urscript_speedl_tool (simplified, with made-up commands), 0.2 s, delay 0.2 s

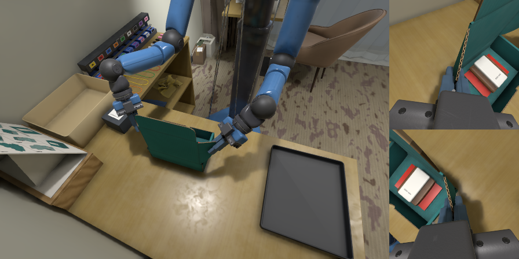R -262 548 417, 21 87 -45, -88 -3 -47, 7. L 16 565 316, -74 59 -31, -37 2 93, 7. Base. Camera 1543, -6 81 58, 100 8 0

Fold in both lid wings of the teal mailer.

right: speedl(in_tool([-0.019, -0.050, -0.003, -0.51, 0.18, 0.75]), a=5)
right: rq_move(254)
left: speedl(in_tool([-0.013, 0.053, -0.007, 0.78, 0.14, -0.48]), a=5)
left: rq_move(254)
set_base([0.000, 0.000, 0.00])
